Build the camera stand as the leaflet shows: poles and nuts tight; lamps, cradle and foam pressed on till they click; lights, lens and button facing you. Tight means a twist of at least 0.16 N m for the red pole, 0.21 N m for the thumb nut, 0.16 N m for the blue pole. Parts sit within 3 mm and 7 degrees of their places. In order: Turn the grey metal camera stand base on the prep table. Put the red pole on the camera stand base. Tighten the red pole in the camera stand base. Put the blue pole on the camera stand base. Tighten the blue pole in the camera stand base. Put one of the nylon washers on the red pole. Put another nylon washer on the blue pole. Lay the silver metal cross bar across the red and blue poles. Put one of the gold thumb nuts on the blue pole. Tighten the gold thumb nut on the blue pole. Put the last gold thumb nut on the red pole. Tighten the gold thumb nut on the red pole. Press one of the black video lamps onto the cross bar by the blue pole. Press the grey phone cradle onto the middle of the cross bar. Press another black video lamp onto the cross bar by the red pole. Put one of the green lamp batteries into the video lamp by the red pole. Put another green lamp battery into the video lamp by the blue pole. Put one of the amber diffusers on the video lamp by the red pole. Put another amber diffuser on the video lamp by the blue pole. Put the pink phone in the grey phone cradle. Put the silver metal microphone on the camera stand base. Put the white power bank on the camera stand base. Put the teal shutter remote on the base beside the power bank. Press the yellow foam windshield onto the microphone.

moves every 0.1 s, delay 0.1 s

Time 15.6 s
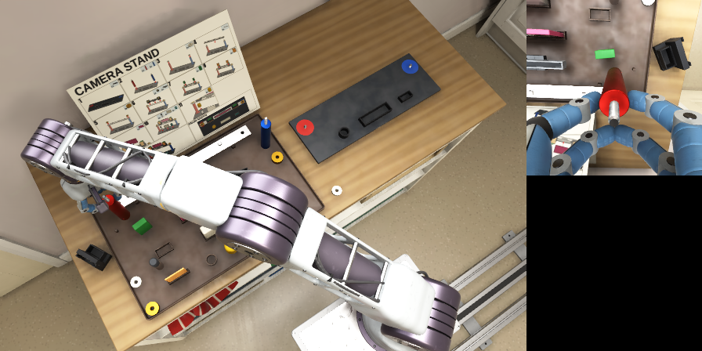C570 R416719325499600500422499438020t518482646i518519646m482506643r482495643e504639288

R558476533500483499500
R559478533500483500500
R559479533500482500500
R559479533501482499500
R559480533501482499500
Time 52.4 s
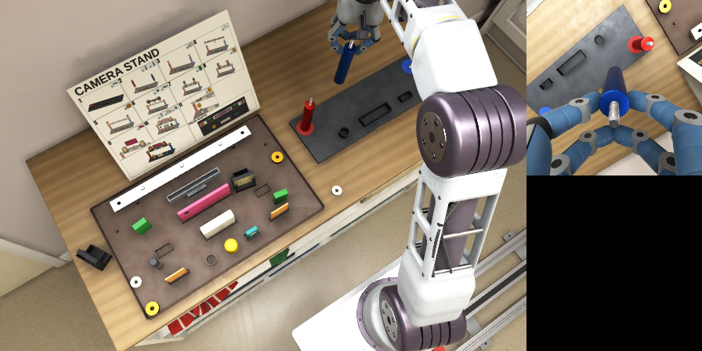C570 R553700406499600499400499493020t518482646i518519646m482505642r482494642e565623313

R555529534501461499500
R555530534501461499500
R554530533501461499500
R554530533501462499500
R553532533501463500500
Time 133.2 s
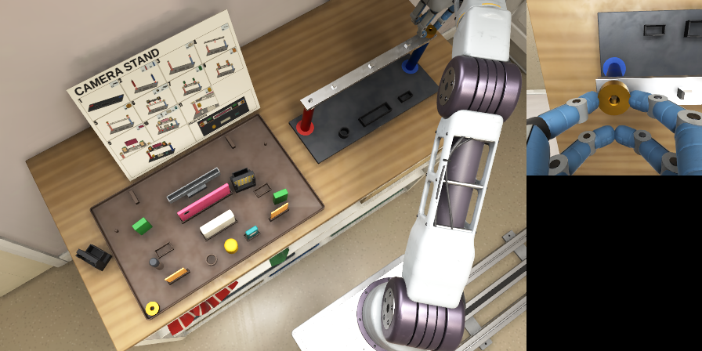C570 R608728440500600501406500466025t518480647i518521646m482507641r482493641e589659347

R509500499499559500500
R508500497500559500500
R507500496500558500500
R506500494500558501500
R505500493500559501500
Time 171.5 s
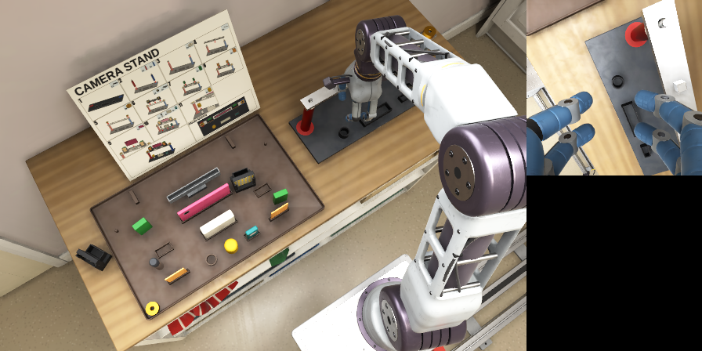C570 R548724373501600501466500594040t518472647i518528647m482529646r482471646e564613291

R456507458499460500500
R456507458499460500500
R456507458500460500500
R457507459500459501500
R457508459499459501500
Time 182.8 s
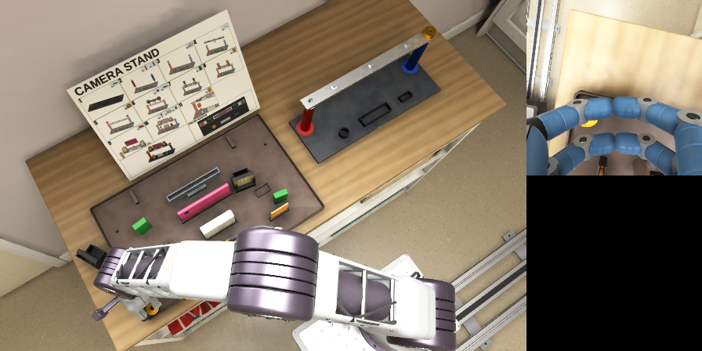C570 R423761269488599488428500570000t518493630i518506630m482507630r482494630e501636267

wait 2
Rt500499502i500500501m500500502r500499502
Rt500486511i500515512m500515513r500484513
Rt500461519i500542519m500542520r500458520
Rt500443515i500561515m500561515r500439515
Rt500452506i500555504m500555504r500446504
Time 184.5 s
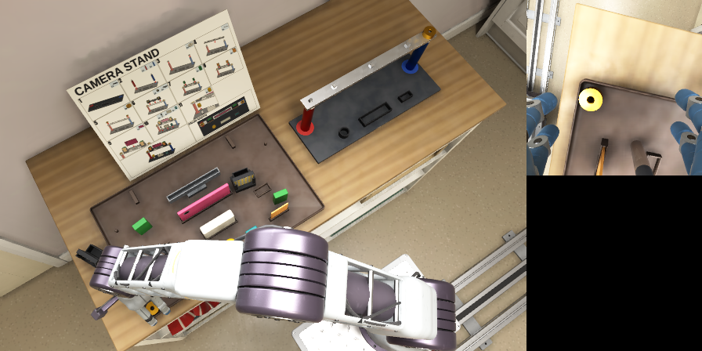C570 R427753272494600494427499568110t518439647i518565647m482565647r482435647e505632266

R512482509506499494500t500505500i500489500m500490500r500511500
R508494507504499496500t500504500i500489500m500490500r500511500
Rt500505500i500489500m500490500r500511500
Rt500506500i500489500m500490500r500511500
Rt500507500i500489500m500490500r500511500
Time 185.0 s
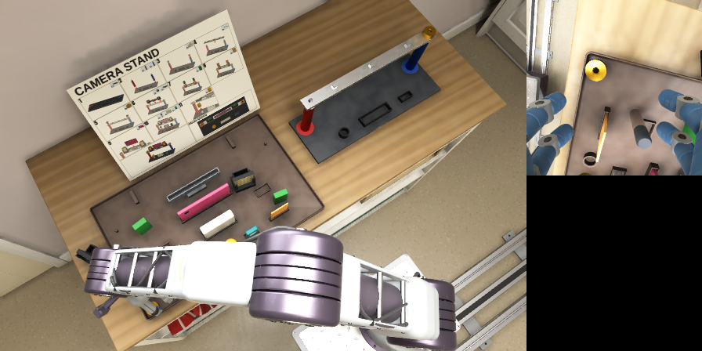C570 R431748275500600500426499567085t518447647i518548647m482550647r482451647e507630265

Rt500507500i500489500m500489500r500511500
Rt500508500i500488500m500489500r500511500
Rt500508500i500488500m500489500r500512500
Rt500508500i500495500m500489500r500505500
Rt500508500i500495500m500495500r500505500
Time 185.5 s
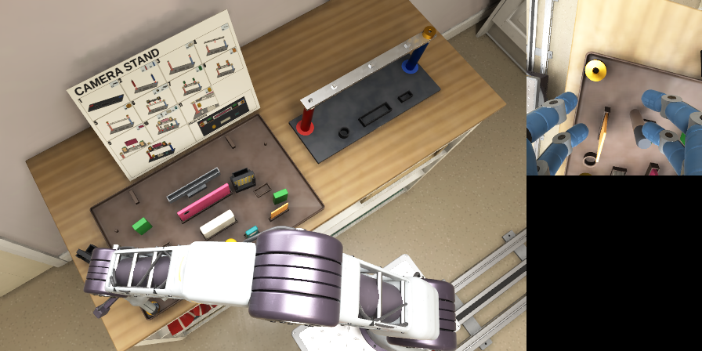C570 R431749275500600500426499567058t518459647i518533647m482534647r482467647e507630265

Rt500509500m500495500r500504500
Rt500505500
Rt500505500
R500502498500501500500t500503499i500495499m500495499r500505499
R500508493500505500500t500501500i500499500m500500499r500500499
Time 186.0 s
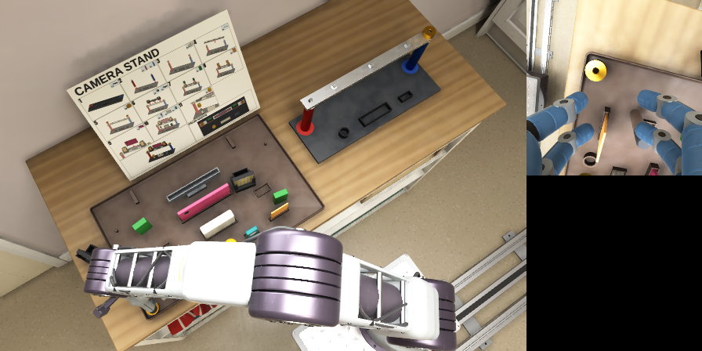C570 R431749275500600500426499567045t518468647i518530647m482529647r482471647e507630265

R499515488500510500500t500502500
R497520483500513500500m500502500r500498500
R496523481500514500500i500501500
R498527484500512500500
R499528490500508500500
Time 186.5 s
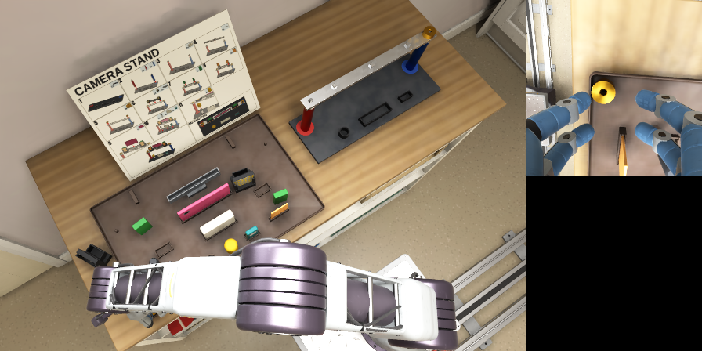C570 R430759267500600501441499581043t518470647i518529647m482529646r482470646e501635262

R499524495500504500500
R499517499
hold
hold
R501502500
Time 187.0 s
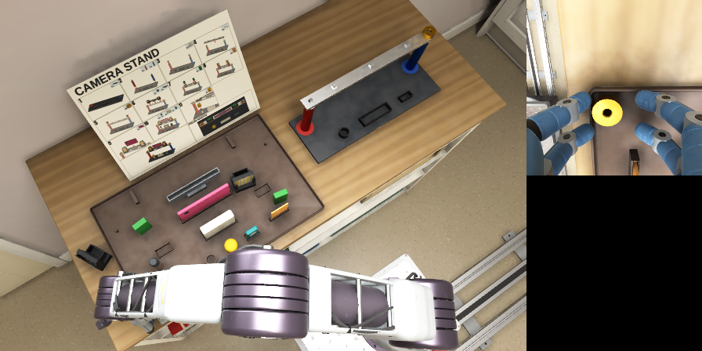C570 R429766266499600501444499583043t518470647i518529646m482529646r482470646e498638261

R501501500
R500500500
R500500502i500501501
R499500504
R498501506
R498501506
R498501506r500503500
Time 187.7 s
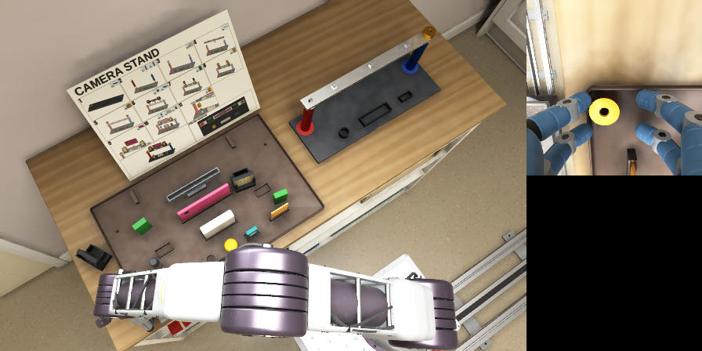C570 R429766267500600501444500583044t518470647i518530647m482529646r482467647e497639262

R498502507r500506499
R498503507i500498499r500503499
R500500500500500500500t500508498i500492498m500493499r500510498
R501500498t500516496i500483495m500484496r500521496
R501500499t500522494i500476492m500475492r500530493
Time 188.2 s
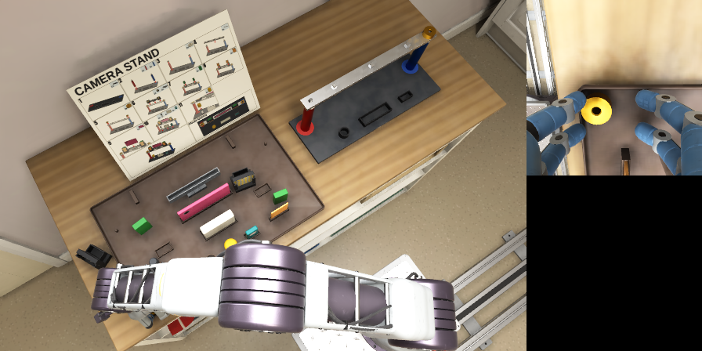C570 R429766268501600499445501584042t519468647i518526646m482526646r482464647e497639263

Rt500520494i500479492m500479492r500528492
Rt500511497i500488496m500488496r500524493
Rt500502500i500497500m500498500r500519494
Rt500489505i500519508m500518508r500490505
Rt500484506i500523508m500522508r500483507
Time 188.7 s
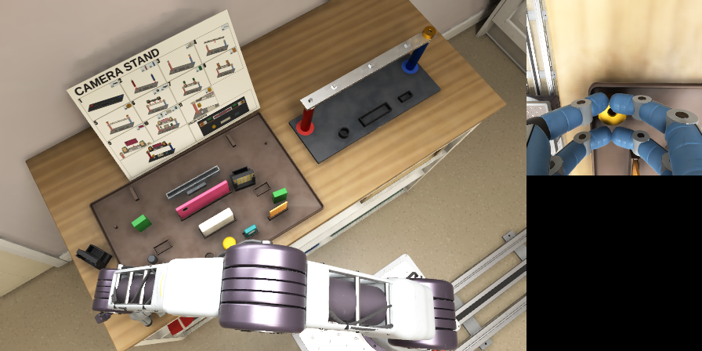C570 R429766268500600500445500583001t519487642i518504639m482505640r482491640e497639263

Rt500485504i500522506m500522506r500481506
Rt500492501i500521504m500512501r500489502
Ri500509501m500506500
Ri500503500r500494500
Rr500494501
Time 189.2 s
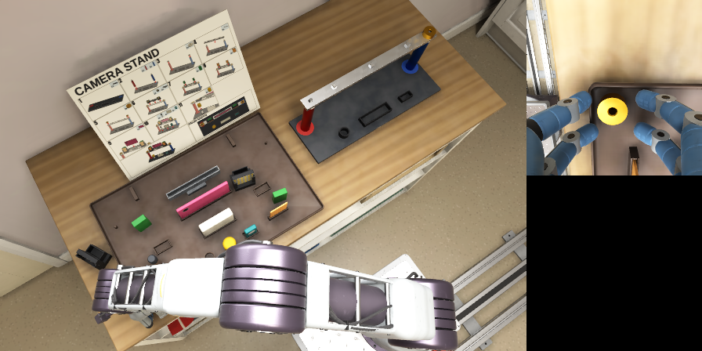C570 R429766268500600500445500583044t519471647i518531647m482529647r482475646e497639263

Ri500499500r500493501
Rr500492501
hold
Rr500493501
Rr500499500
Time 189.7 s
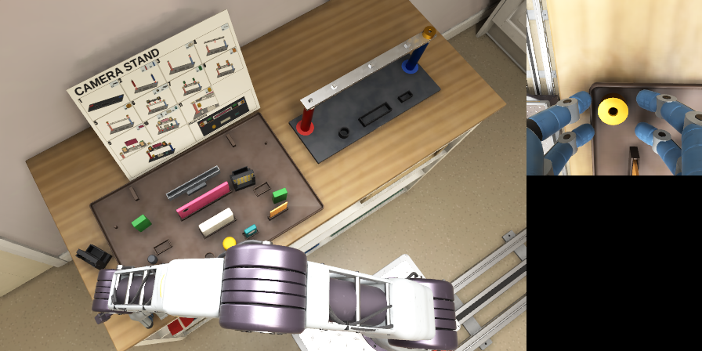C570 R429766268500600500445500583043t519471647i518530647m482529647r482468647e497639263

R500499500r500503500
R501497500
R501496500
R500496500
R498498502
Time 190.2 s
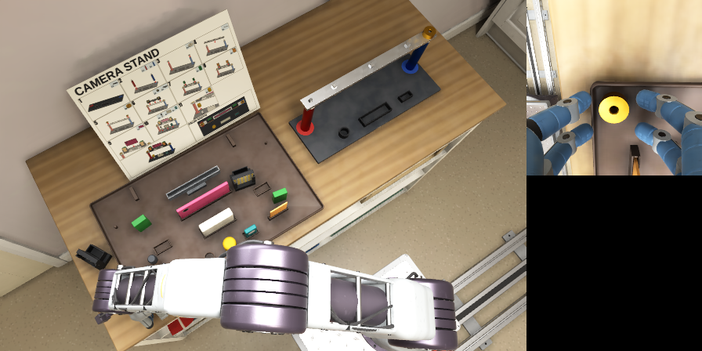C570 R429765268500600500445500583043t519471647i518530647m482529647r482470647e498638263

R497499504
R498500505
R498500505
R498501504
R498503504
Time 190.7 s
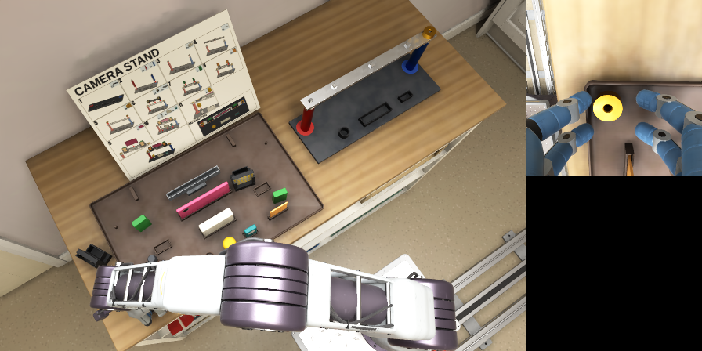C570 R428765270500600500445500583043t519471647i518530647m482529647r482470647e497639264

R498503503
R498504503
R499503503
R499503504
R498503505
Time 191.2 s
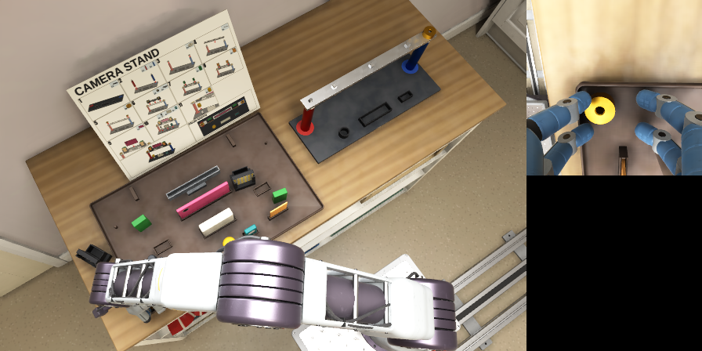C570 R427766272500600500445500583044t519469647i518530647m482529647r482470647e496640265

R497503505
R501501499t500503499
hold
hold
hold
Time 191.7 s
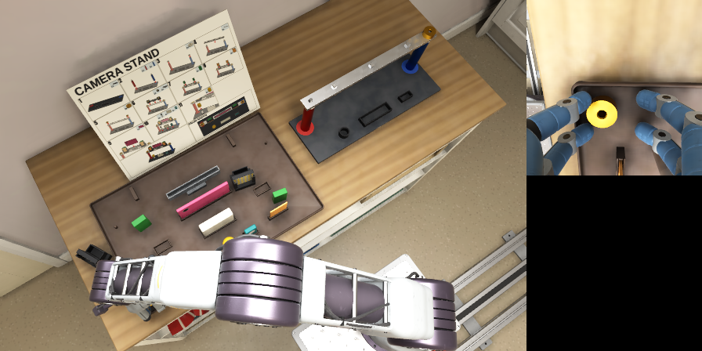C570 R427767272500600500445500583042t519471646i518530647m482529647r482470647e496640265

Rt500499501
hold
R500501500t500499500
R501503500
R501503499
R501502499
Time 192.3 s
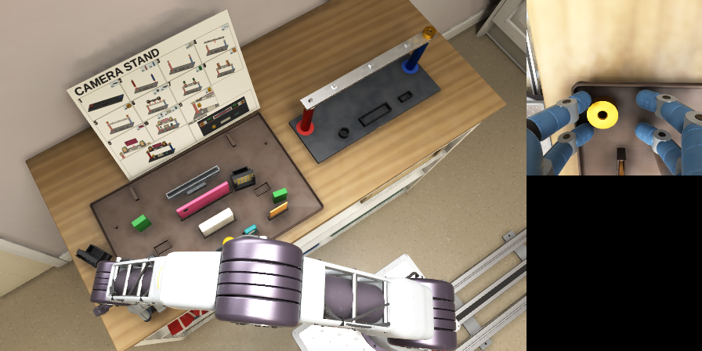C570 R427768272500600500445500583043t519470646i518530647m482529647r482470647e496640265

R500502500
R499501502
R497500503
R497500504
R497500504
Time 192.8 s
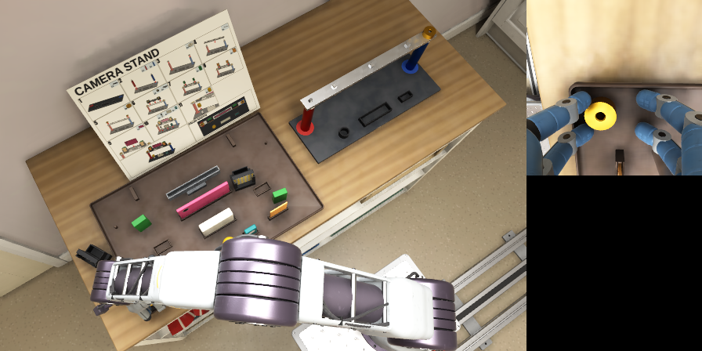C570 R426768273500600500445500583044t519470646i518530647m482529647r482470647e495641265

R497500505
R497500505t500501500
R497500505
R496500505
R496500505r500501500
